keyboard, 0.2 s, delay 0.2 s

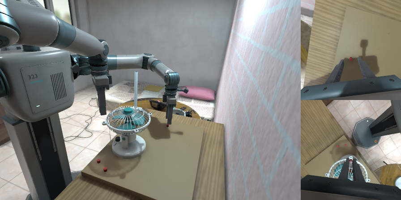R -194 353 653, 0 100 0, -41 0 91, 14. L 127 533 900, 0 100 0, 5 0 -100, 56. Base. Camera 611, 1 41 91, 100 -3 0

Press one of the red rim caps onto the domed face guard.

R> f14 x14
